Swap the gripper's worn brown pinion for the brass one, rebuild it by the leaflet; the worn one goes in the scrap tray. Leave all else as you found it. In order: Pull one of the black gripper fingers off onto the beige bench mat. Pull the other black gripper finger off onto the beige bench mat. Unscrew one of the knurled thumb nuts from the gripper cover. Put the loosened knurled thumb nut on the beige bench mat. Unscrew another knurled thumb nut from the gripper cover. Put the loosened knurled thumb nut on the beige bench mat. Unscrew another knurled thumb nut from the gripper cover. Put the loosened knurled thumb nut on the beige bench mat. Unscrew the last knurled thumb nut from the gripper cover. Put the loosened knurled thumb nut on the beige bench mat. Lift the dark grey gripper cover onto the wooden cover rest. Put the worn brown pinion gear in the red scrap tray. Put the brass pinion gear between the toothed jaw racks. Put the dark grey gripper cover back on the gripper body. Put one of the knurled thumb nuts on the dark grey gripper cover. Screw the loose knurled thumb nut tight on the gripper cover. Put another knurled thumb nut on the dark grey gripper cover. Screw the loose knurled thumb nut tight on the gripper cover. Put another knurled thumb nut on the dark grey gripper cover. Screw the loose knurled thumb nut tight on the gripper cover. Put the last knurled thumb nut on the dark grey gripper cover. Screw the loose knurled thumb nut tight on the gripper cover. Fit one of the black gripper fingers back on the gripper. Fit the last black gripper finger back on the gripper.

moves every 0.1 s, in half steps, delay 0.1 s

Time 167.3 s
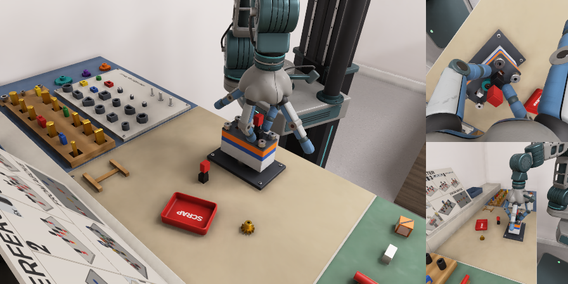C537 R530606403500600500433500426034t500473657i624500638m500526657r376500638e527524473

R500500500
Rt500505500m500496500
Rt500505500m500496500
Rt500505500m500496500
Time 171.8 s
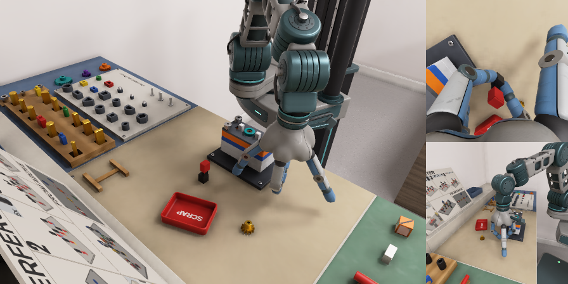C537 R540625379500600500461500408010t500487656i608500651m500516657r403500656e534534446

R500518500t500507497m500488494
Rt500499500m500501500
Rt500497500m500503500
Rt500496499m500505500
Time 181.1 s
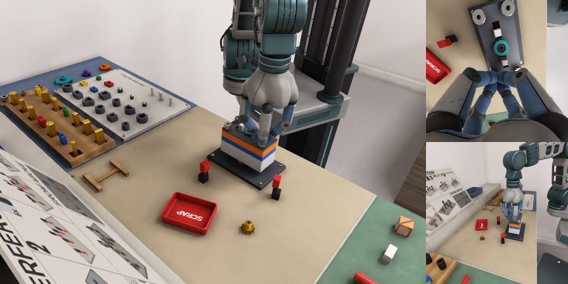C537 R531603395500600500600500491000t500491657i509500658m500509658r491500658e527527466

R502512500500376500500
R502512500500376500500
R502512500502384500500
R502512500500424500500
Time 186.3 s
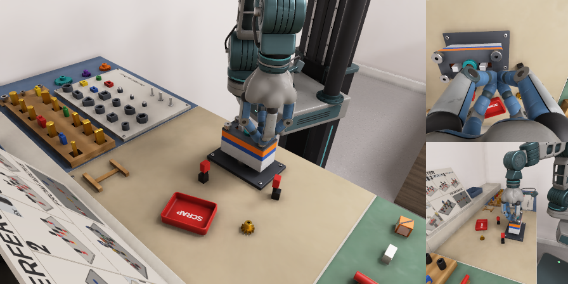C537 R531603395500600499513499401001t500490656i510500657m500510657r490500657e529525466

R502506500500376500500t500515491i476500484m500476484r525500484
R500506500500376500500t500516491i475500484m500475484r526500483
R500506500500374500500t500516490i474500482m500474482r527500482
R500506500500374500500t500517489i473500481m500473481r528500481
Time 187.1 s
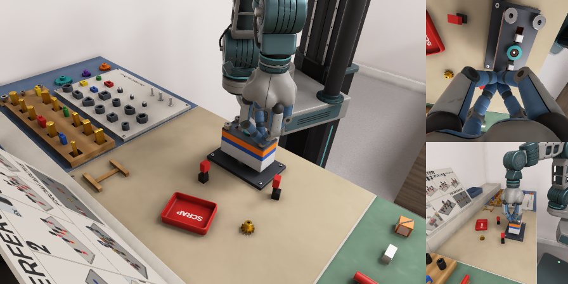C537 R531603395500600500594500534000t500491656i509500657m500509657r491500657e526527466

R500506500500382500500i468500477m500468477r532500476
R500506500500424500500t500521486i467500475m500467475r533500475
Rt500522486r534500474
Rt500522485i465500473m500466473r535500473
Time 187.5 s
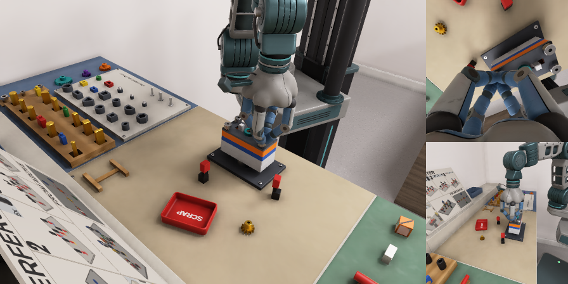C537 R531603395500600500545500590000t500491656i509500657m500509657r491500657e525527466

Rt500523484i465500472m500465472r536500471
R502504500500506500500i464500471m500464471
R502492500500548500500t500524483i463500470m500463470r537500469
R500480500500594500500t500525483i462500469m500462469r538500469
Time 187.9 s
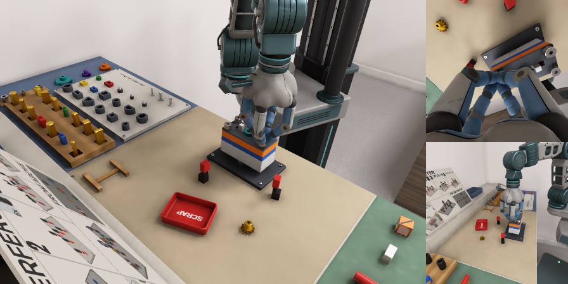C537 R531603395500600500543500590000t500491656i509500657m500509657r491500657e525527466

R502480500500616500500t500525482i462500468m500462468r539500467
R500492500500622500500t500526482i461500467m500461467r539500466
R500500500502622500500t500526481i460500466m500460466r540500465
R500500500502622500500t500527481i460500465m500460465r541500464
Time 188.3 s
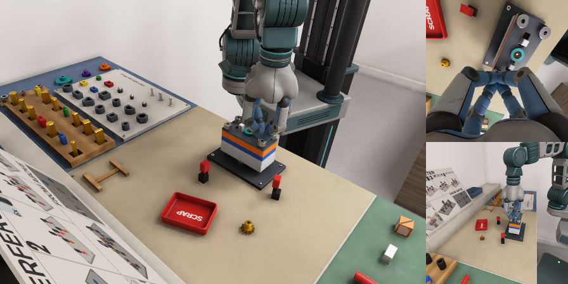C537 R531601395500600500594500533000t500491656i509500656m500509657r491500657e527527467

R500500500500622500500
R500502500500622502500e502500500
R500502500500624500500t500524482i462500468m500462468r538500467
R500500500500624500500t500519487i469500476m500469476r531500476
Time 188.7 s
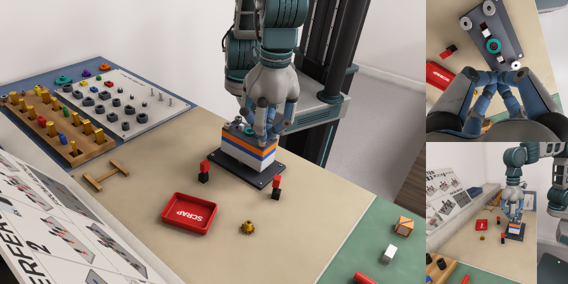C537 R531601395500600500585500447000t500491656i509500656m500509657r491500657e528526466

R500500500500622500500t500513491i477500483m500477483r524500483
R500500500500622500500t500508495i485500490m500485490r515500490
R498502502500622500500t500502499i494500496m500494496r506500496
R500502500500622500500t500499500i498500498m500498498r502500498
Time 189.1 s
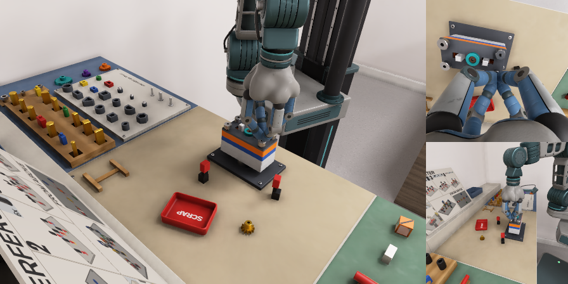C537 R531601395500600500511500401001t500490656i510500656m500510657r491500657e529526466

R502500500500622500500i498500498m500498498
R500500500500622500500i497500498r503500498
R498502500500622500500
R500500500500622500500
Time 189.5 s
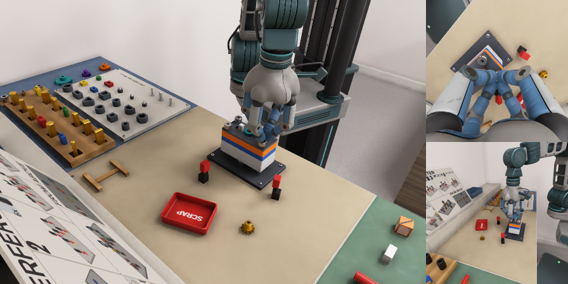C537 R531601395500600500430500429004t500488656i511500656m500512657r489500657e532525466

R500500500500622500500
R500500500500622500500
R500502500500622502500
R500502502500622502500
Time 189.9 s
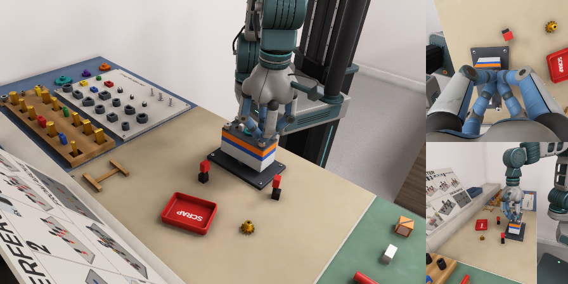C537 R531601395500600500401500511004t500488656i511500656m500512656r489500657e534524466

R500500502498622502500
R500500500500622500500
R500500500500622500500
R500502500500614500500t500502500e514500499
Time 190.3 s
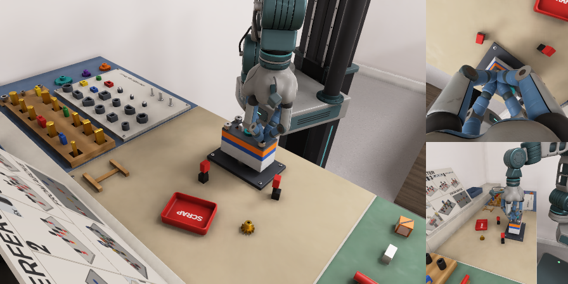C537 R531602395500600500446500584004t500488656i511500656m500512656r489500657e539524466

R500510500500572502500
R500518500500520502500r504500498
R502516500500454500500
R500506502500404500500
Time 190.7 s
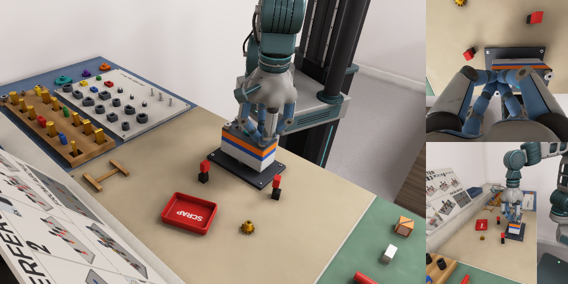C537 R531604395500600500496500600004t500488657i511500656m500512656r489500657e541524465

R498506500500380500500t500512493i480500489m500481489r520500488
R500504500500376500500t500523485i466500475m500466475r535500474
R500504500500376498500t500528479i459500465m500459465r541500464
R500506500502376498500t500527480i460500466m500460466r540500465
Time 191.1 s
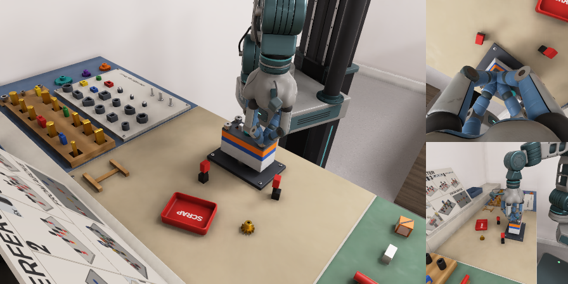C537 R531604395499600500428500569000t500490656i509500656m500510656r491500656e537524466

R500506500502374500500t500526481
R500506500500374500500
R500506500500376500500
R500506500502376500500t500527481i459500466m500459466r541500465
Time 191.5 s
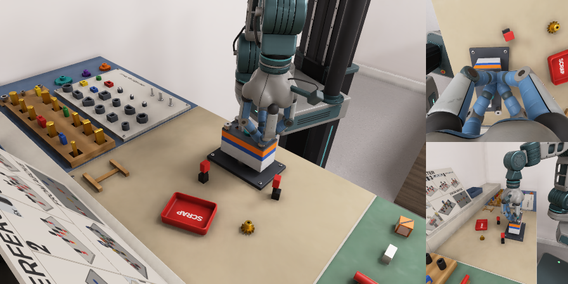C537 R531604395499600500400499498000t500491655i509500656m500509656r491500656e534525466

R500506498502374500500
R500506500502374498500
R500506500502376498500
R500506498502376500500
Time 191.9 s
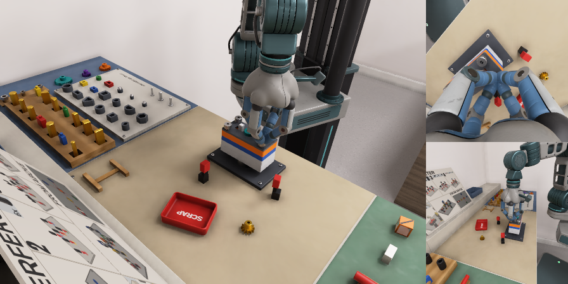C537 R531603395500600500448500414000t500491655i509500656m500509656r491500656e531525466

R500508500500374500500
R500508500500374500500
R502508498502376500500
R502508498502376500500
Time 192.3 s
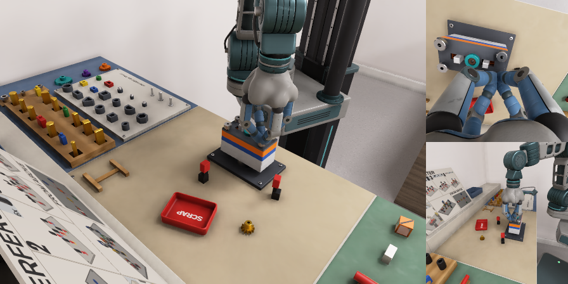C537 R531603395500600499535499406000t500491656i509500656m500509656r491500656e529526466

R502508500500374500500
R502508500500374500500
R502508500500376500500
R502508500500376500500
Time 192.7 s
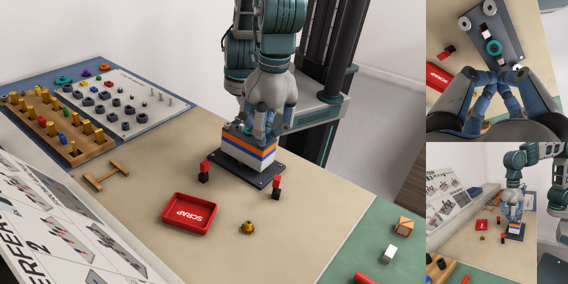C537 R531603395500600500595500469000t500491656i509500656m500509656r491500656e527526466

R502508500500374500500
R502508500500374502500
R502508500500376500500
R502508500500384500500
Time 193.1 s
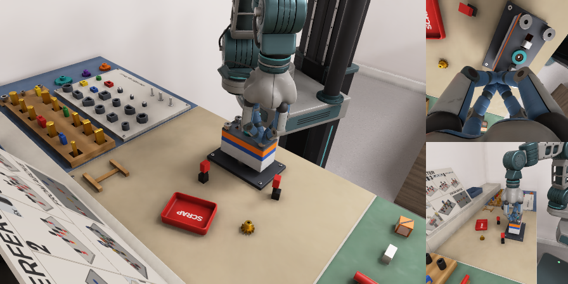C537 R531603395500600500584500555000t500491656i509500656m500509656r491500656e526527466

R502508500500424500500
R502508500500470500500
hold
R502508500500498500500
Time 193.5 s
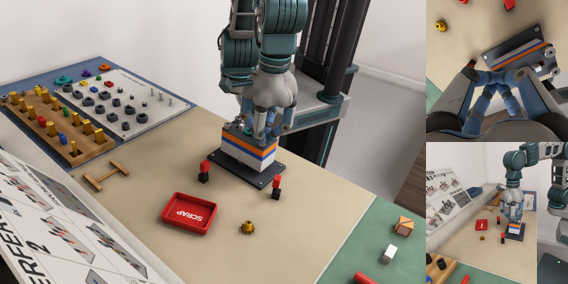C537 R531603395500600500543500590000t500491656i509500656m500509656r491500656e526528466

hold
hold
R500492500500548500500
R500480500500598500500
R500480500500620500500
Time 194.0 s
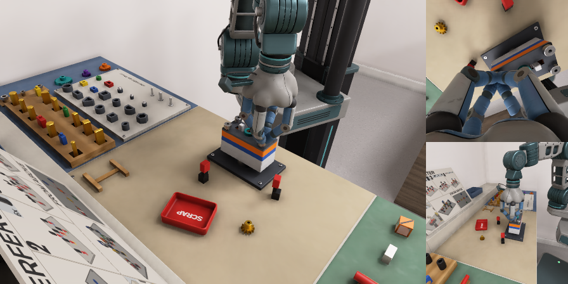C537 R531603395500600500554500584000t500491655i509500656m500509656r491500656e526527466

R500490500500622500500i460500465
R500500498500622500500
R500500500500622500500
R500502502500622500500
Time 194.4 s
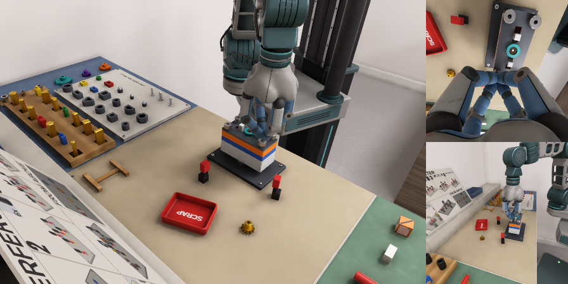C537 R531600395500600500599500512000t500491655i509500656m500509656r491500656e527527466

R500502500500622500500
R500502500500624500500t500524483i462500468m500462468r538500468e502500498
R500500500500624500500t500519487i469500476m500469476r531500476
R500500502500622500500t500514492i477500484m500477484r523500484
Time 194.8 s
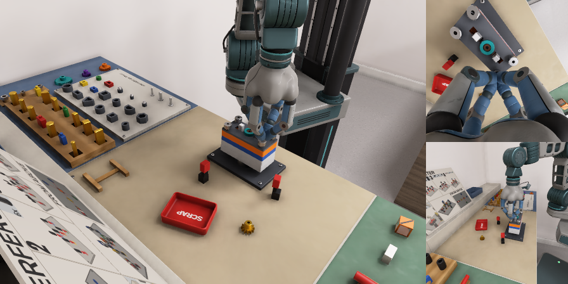C537 R531601395500600500571500429000t500491656i509500656m500509656r491500656e528526466

R500500500500622500500t500508495i485500490m500485490r515500490
R500502500500622500500t500502498i495500496m500494496r506500496
R500502500500622500500t500499500i498500499m500498499r502500499
R500500500500622500500i498500499m500498499
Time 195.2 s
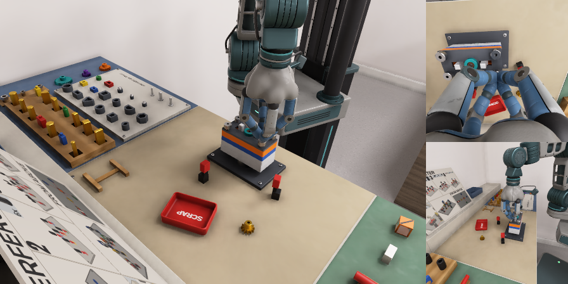C537 R531601395500600500489500401002t500489656i510500656m500510657r490500657e530525466

R500500500500622500500r503500498
R500500500500622500500i497500498m500497498
R500500500500622500500
R500502500500622500500
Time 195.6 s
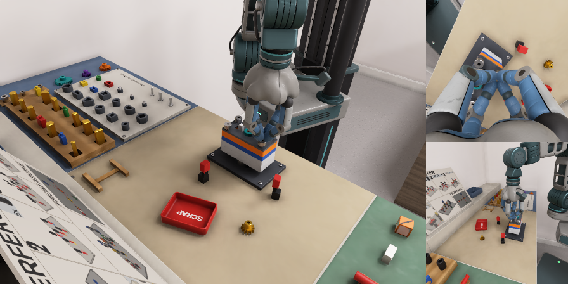C537 R531601395500600500416500446004t500488657i511500657m500512657r489500657e533525466

R500502500500622500500
R500500502500622500500
R500500502500622502500
R500500500500622502500e512498499
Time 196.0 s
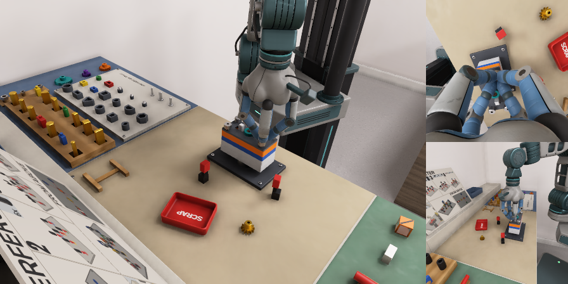C537 R531601395500600500402500522005t500488656i511500657m500512657r489500657e536524466

R500502500500622500500
R498500500500622500500
R500502500500614502500
R502510500500572502500
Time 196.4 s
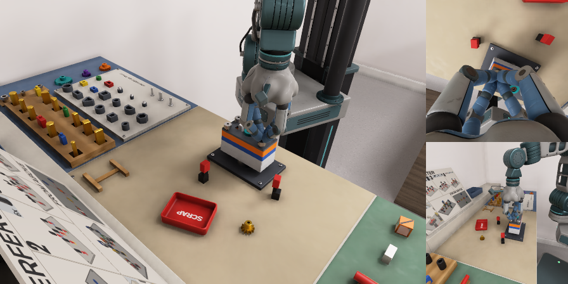C537 R531601395500600500466500594005t500488656i511500657m500512657r489500657e539524465

R500520502500520500500i496500498
R498516500500454500500
R500506500500404500500
R500506500500382500500t500512493i481500489m500481489r520500488
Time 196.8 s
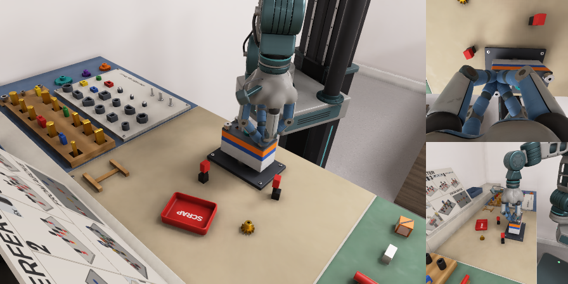C537 R531604395500600500484500599004t500488656i511500656m500511657r489500657e540524465

R500506500500376500500t500523485i466500475m500466475r535500474
R500506500500374500500t500528480i459500465m500459465r541500465
R500506498502374498500i460500466
R500506498502374498500
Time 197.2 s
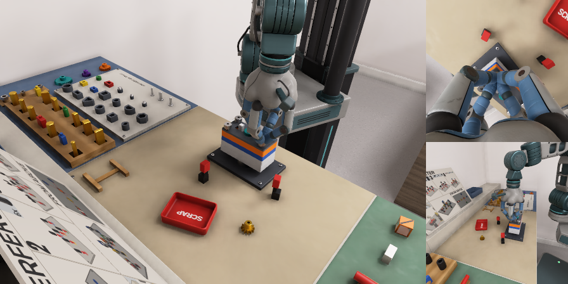C537 R531603395499600500414500552000t500491655i509500656m500509656r491500656e537524466

R500506500500374500500
R500506500500376500500m500460466
R500506500502376500500r540500466
R500506500502376498500i459500466r541500466
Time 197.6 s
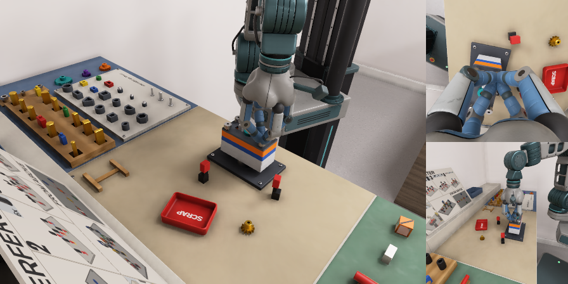C537 R531603395499600500406499465000t500491655i509500656m500509656r491500656e533525466

R500506500502374498500
R500506500502374500500t500527481r541500465
R500508500500376500500
R500508500500376500500
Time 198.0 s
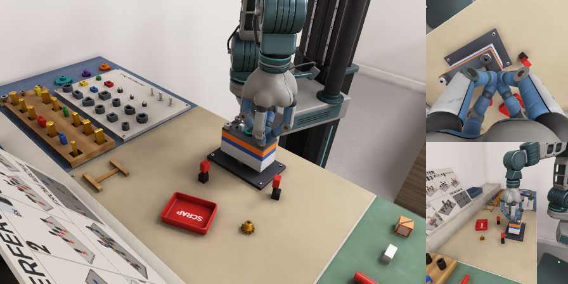C537 R531603395500600500469500405000t500491655i509500656m500509656r491500656e531525466

R500508500502374500500
R500508500502374500500m500459465
R500508500500376500500
R500508500500376500500
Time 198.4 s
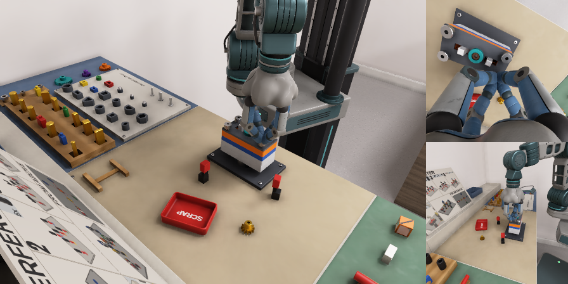C537 R531603395500600500555500416000t500491655i509500656m500509656r491500656e529526466

R500508500500376500500
R500508500502374500500i459500465
R500508500500374500500
R500508500500376500500
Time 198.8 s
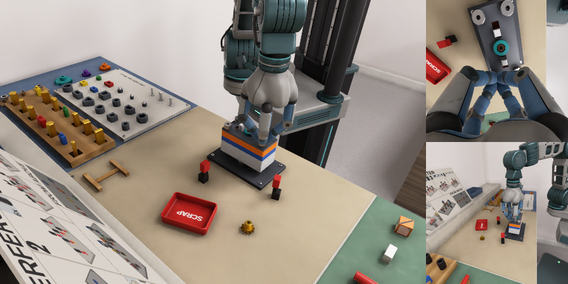C537 R531603395500600500600500490000t500491655i509500656m500509656r491500656e527527466

R500508500500376500500
R502508500500374500500
R500508500500382500500
R500508500500424500500
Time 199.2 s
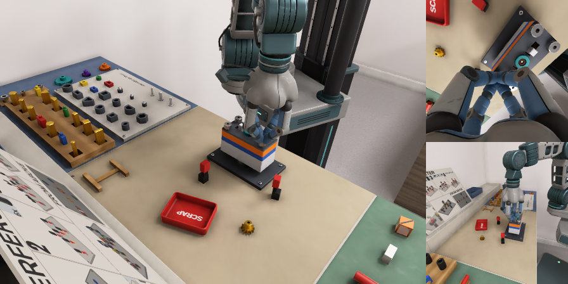C537 R531603395500600500577500563000t500491655i509500656m500509656r491500656e526527466

hold
R500508500500494500500
hold
hold
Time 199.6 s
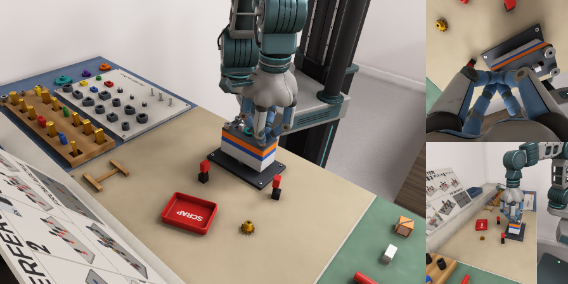C537 R531603395500600500543500590000t500491655i509500656m500509656r491500656e526528466

R500492500500546500500
R500480500500594500500
R500478500500616500500
R500490502500616500500
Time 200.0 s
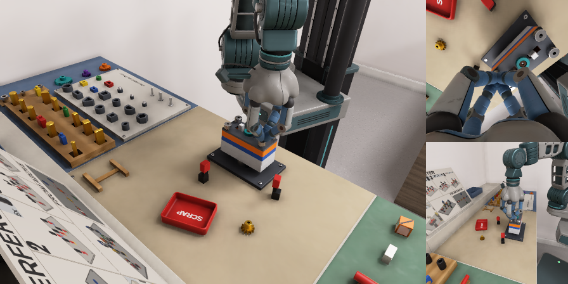C537 R531601395500600500577500564000t500491655i509500656m500509656r491500656e526527466

R500502498500616500500
R502502498500618500500
R500500500500618500500
R500500500500616500500
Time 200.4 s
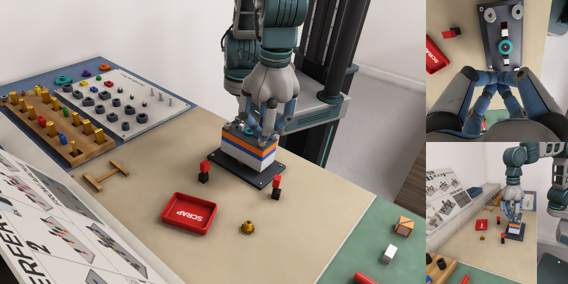C537 R531600395500600500599500484000t500491655i509500656m500509656r491500656e527526466

R500500502500616500500t500524483i463500468m500462468r538500468
R500500502502616500500t500519488i469500476m500469476r531500476e502500498
R500502500502618500500t500513492i477500484m500477484r523500484
R498502500500618500500t500508496i485500491m500485491r515500491
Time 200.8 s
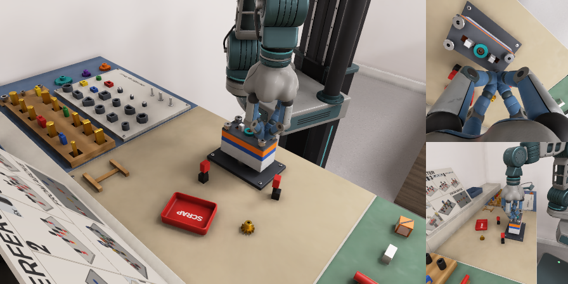C537 R531600395500600500553500415000t500491655i509500656m500509657r491500656e529526467

R500502500500616500500t500502499i495500496m500494496r506500496
R500500500500616500500t500499500i499500498m500498498r502500498
R500500500500618500500i498500498m500498498r502500498
R500500500500618500500
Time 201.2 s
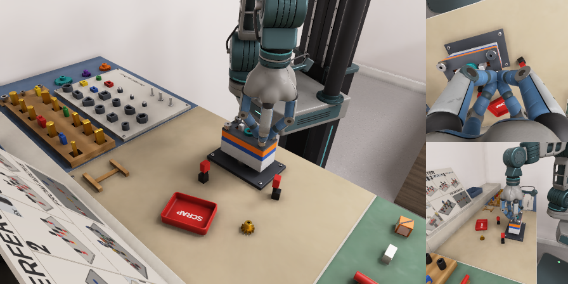C537 R531601395500600500470500405004t500488656i511500657m500511657r489500657e530525466

R500502500500616500500
R500502500500616500500
R500500500500616502500
R500500500500616502500
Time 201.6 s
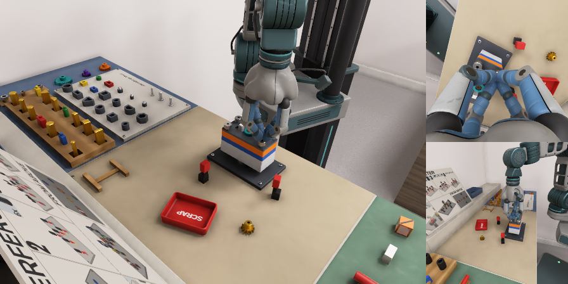C537 R531601395500600500408500460005t500488656i511500657m500512657r489500657e533525466

R500500500500618500500
R500500502500618500500
R500500502500616500500
R500502500500616502500e510498499
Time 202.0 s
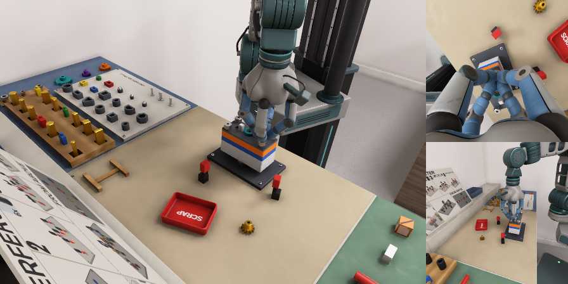C537 R531601395500600500406500534005t500488656i511500657m500512657r489500657e536524466

R500502500500616502500
R500502500500610500500t500502499r504500498
R502510500500570500500
R500518500500518500500t500502500
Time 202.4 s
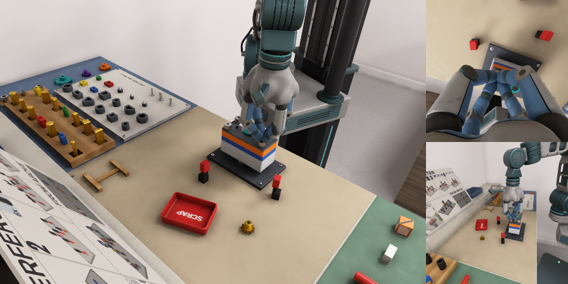C537 R531602395500600500469500595004t500488656i511500657m500512657r489500657e539524465

R498516500500456500500
R500506500500408500500
R500506500500386500500t500512493i481500489m500481489r520500488
R500506500500382500500t500523485i466500475m500466475r535500474
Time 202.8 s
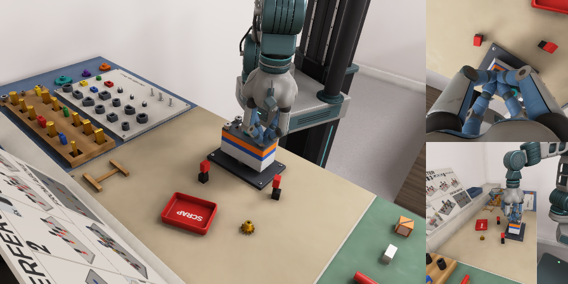C537 R531603395500600500435500576004t500489657i511500656m500511656r489500657e538524465

R500506500500380500500t500528480i459500465m500459465r541500465
R500506500500380498500i460500466m500460466
R500506500500380498500
R500506500502380500500r540500466
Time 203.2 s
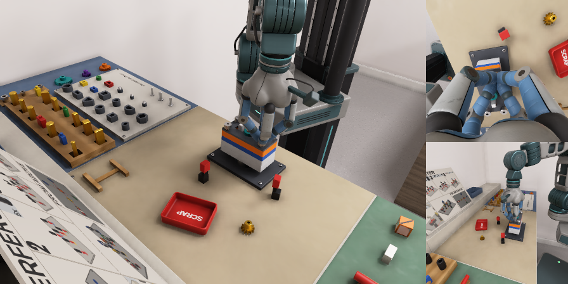C537 R531603395500600500400500501000t500491655i509500656m500509656r491500656e535524466

R500506500502380500500m500460466
R500506500502380500500t500527481i459500466m500459466r541500466
R500506500500380498500
R500506500500382498500r541500465
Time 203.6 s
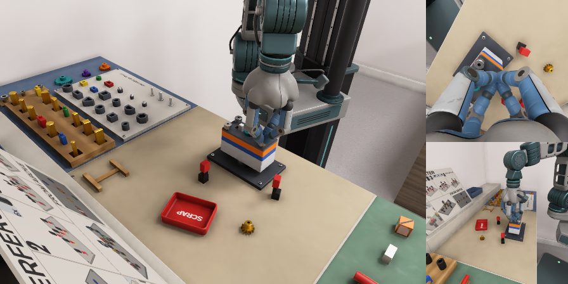C537 R531603395499600500434500425000t500491655i509500656m500509656r491500656e532525466

R500508500502382500500m500459465
R500508498502380500500i459500465
R500508500502380500500
R500508500500380500500
